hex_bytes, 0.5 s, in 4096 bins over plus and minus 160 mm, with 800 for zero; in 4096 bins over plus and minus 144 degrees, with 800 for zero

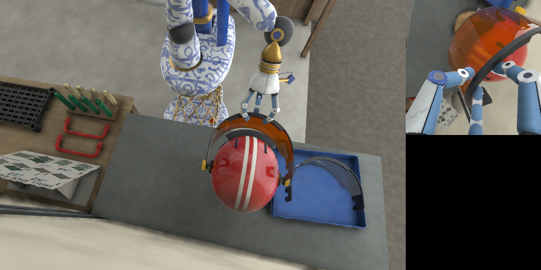R 145 674 336, -13 85 -51, -17 -52 -84, 39, tips 0 -6 144, 28 27 147, -28 26 147. Base. Camera 1012, -4 93 37, 100 4 0

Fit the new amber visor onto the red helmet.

80178494D800800800D2E800800800800800800800800800800800800
